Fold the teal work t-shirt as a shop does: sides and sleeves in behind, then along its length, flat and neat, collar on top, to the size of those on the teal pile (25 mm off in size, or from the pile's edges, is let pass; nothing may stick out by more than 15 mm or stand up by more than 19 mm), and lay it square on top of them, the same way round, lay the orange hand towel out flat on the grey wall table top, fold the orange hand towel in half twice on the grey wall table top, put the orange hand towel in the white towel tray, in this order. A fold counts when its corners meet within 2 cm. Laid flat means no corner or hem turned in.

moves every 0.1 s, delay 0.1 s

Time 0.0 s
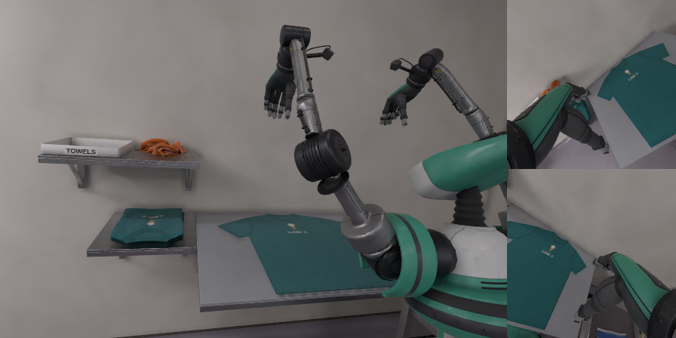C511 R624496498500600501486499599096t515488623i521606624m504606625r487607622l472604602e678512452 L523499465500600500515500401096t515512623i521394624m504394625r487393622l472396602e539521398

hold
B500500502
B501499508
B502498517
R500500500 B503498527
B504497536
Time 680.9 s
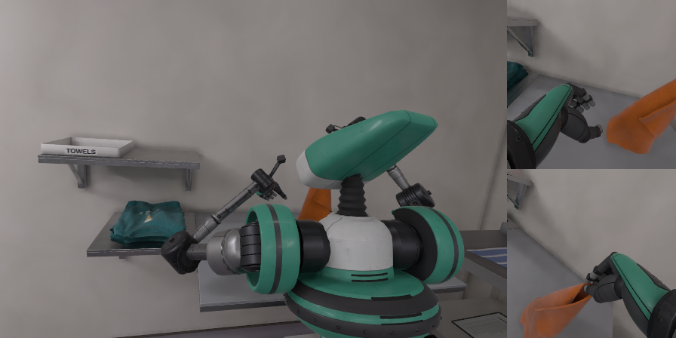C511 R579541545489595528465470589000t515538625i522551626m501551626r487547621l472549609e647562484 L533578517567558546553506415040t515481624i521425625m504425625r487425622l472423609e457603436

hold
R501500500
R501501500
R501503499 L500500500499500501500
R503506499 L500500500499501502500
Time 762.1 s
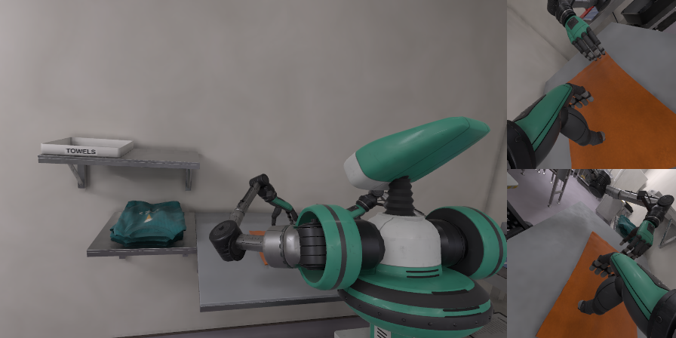C511 R602613511493600498403493478068t515506625i522589625m504588625r487589622l473589609e695597481 L541613524507600501403507478069t515495625i521411625m504411625r487411621l472410609e489596446

R479493497 L516495537501500501500
R478495497501500499500t500497500i499502500m500502500r501502500 L517496535t500503500i500498500m500498500r500498500l500498499
R478495497l499503499 L518496532
R478497497 L517497529501499501500
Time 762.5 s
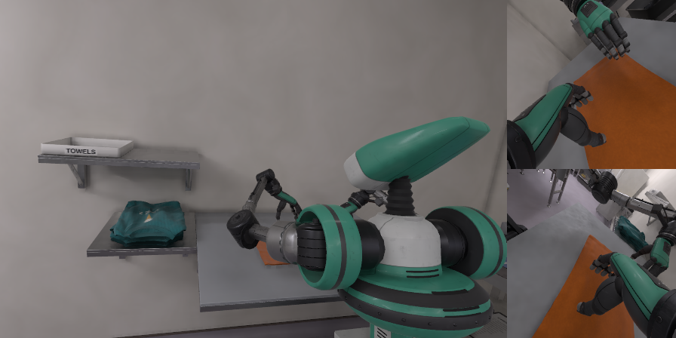C511 R593610510494600498403494478075t515502625i521591625m504591625r487592622l473591609e688598486 L547611539506600501403506479075t515498625i521409625m504409625r487408621l473408608e501591459

R478498497500500499500i500501500r500501500l499503499e484497510 L517498526
R479499497 L517500522500500502500
R479499497 L517502520
R480501497501500500500 L517503518
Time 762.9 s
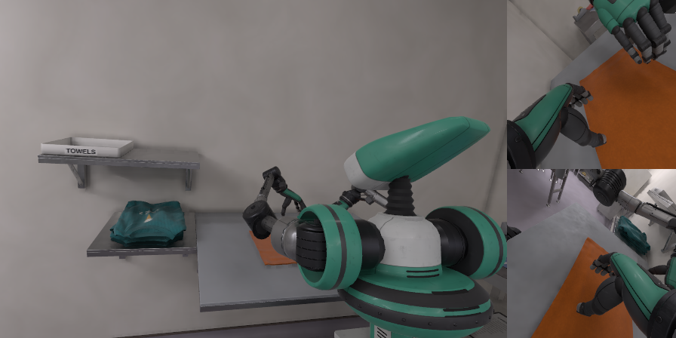C511 R584609509496600498403495478076t515501625i521592625m504592625r488593622l472594608e681597490 L554610549505600500402505478076t515499625i521408625m504408625r487408621l473409608e513585468

R480502497 L517503517501500501500
R482502497500500499500 L515503514
R485502497 L513504510
R489502498 L510503506
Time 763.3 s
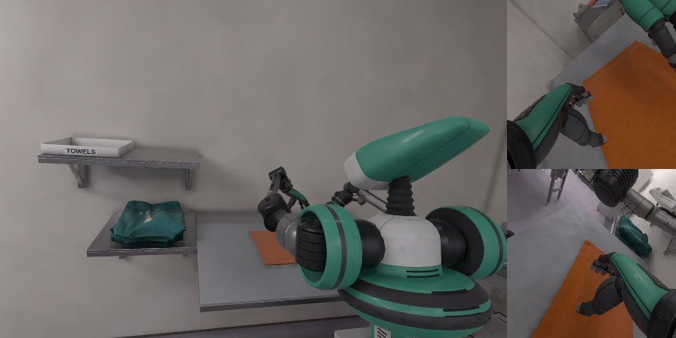C511 R577610508497600498403496478076t515501625i521592625m504592625r488593622l472594608e674597493 L560611556504600500402504479076t515499625i521408625m504408625r487408621l473409608e525579473

R493502498501500500500 L507502504
R496500499
L501500501
L500500500
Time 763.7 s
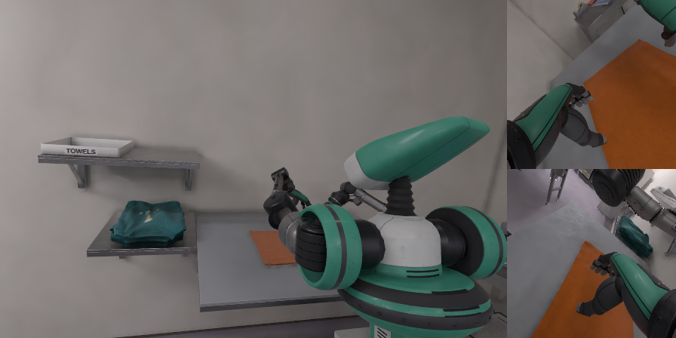C511 R574611507497600499403497478076t515501625i521592625m504592625r488593622l472594608e671597493 L562612558504600501402504478076t515499625i521408625m504408625r487408621l473409608e530577474

hold
hold
R500503500 L500503500
R500508500 L500507500500500501500
R500515500 L500515500
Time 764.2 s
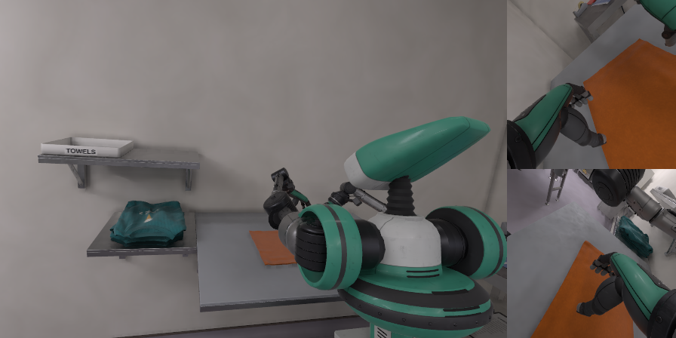C511 R574612507497600499403497478076t515501625i521592625m504592625r488593622l472594608e671597493 L562613558504600501402504478076t515499625i521408625m504408625r487408621l473409608e530578474

R500520500 L500520501
R500524500 L499524501
R500525500 L500525501500499500500
R500525500 L500525500
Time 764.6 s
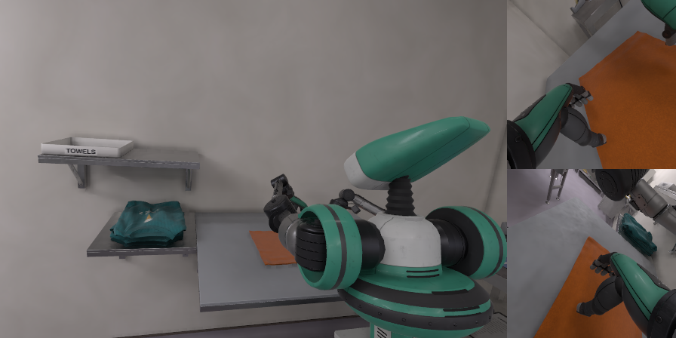C511 R574620507497600499403497478076t515501625i521592625m504592625r488593622l472594608e672601492 L562622558503600501402503478076t515499625i521408625m504408625r487408621l473409608e530581474

R500522500 L499524500
R499517500 L499518501
R500511500 L500511500
R500505499 L501504500500500501500
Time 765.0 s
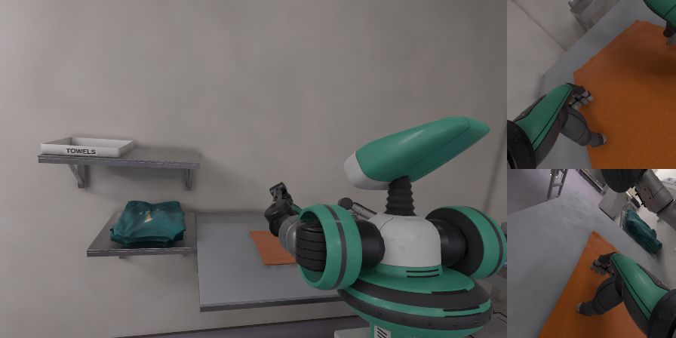C511 R574628508497600499403497478076t515501625i521592625m504592625r488593622l472594608e673604490 L562630558503600501403503478076t515499625i521408625m504408625r487408621l473409608e531585474

hold
L500500500
R500500500
hold
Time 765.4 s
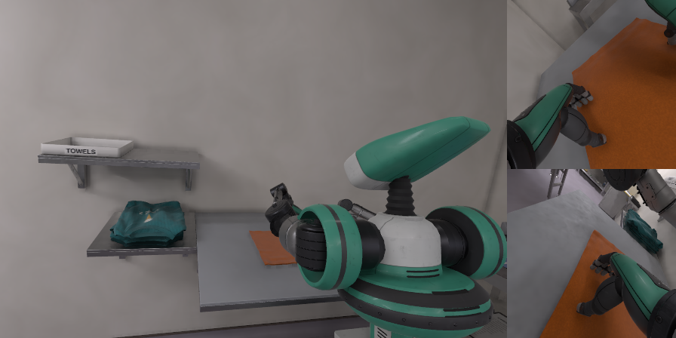C511 R574629508497600499403497478076t515501625i521592625m504592625r488593622l472594608e673605489 L562631558502600501403502478076t515499625i521408625m504408625r487408621l473409608e532585474

hold
hold
R499500499 L499500499
R496502499500499500500 L497501499500500499500
R495503499 L497503499
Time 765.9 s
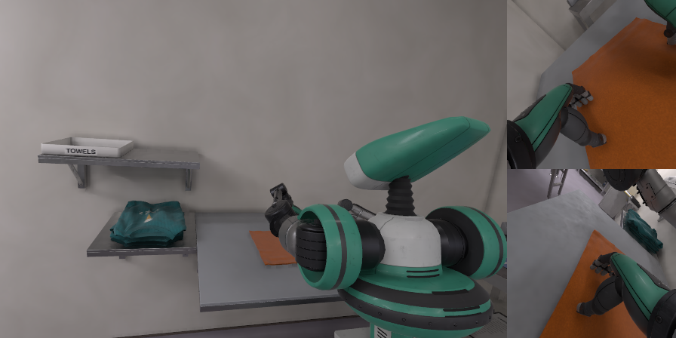C511 R573629508497600499403497478076t515501625i521592625m504592625r488593622l472594608e673605489 L562631558502600501403502477076t515499625i521408625m504408625r487408621l473409608e532585474

R497504499 L498504500
R500504500 L500505500
R501504500
R500504501
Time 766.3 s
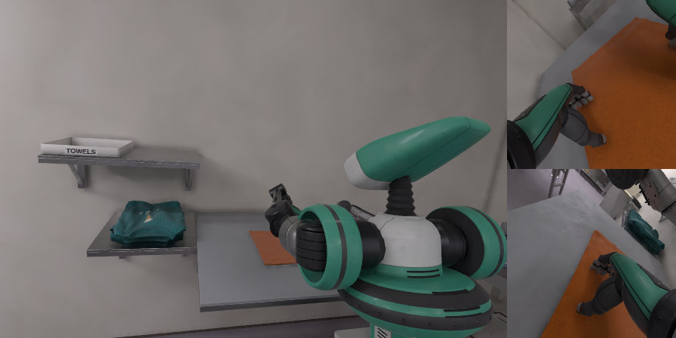C511 R572631507497600499403497477076t515501625i521592625m504592625r488593622l472594608e672606489 L561632558503600501403503477076t515499624i521408625m504408625r487408621l473409608e532585474

R500504501 L499504500
R500504501
Rm500501500
hold
hold
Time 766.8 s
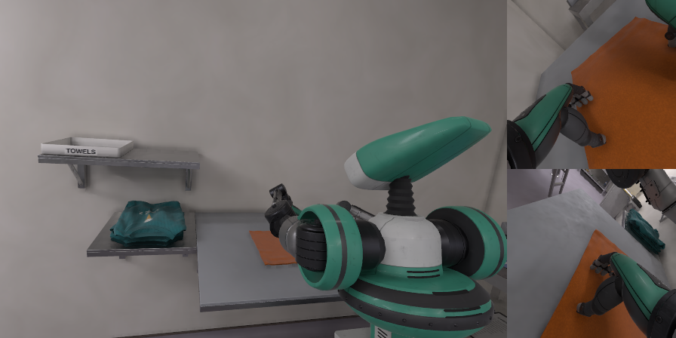C511 R572631507497600500403497477076t515501624i521592625m504592625r488593622l472594608e672606490 L561632558502600501403502478076t514499624i521408625m504408625r487408621l473409608e531585474

L499505500
Rm501500500 Lt501500500
hold
Lt502500500
hold
Rt499501500
Rm500501500 Lm501499500
R500503500500500500500
R500503500500500499500 L499504501499500500500
